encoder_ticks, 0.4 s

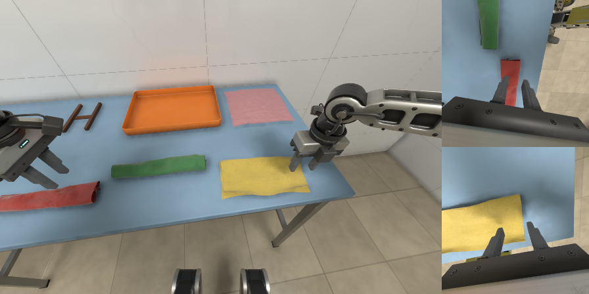R joints 88 57 -102 114 -96 77 -129, 396 -232 44, 0 3 -100, 10 -100 -3, 48. L joints 114 89 -113 126 -89 90 -54, 315 363 120, 0 0 -100, -100 2 0, 28. Torso joints 352. Base. Head 0 49. Camera 118 0 442, 66 0 -75, 0 -100 0
3045,2702,892,3341,959,2922,583,48,3345,3063,757,3484,1032,3078,1429,28,352,0,0,2048,2048,2602

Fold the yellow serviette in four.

3041,2703,890,3342,955,2919,590,48,3345,3062,757,3484,1033,3077,1425,28,352,0,0,2048,2047,2602
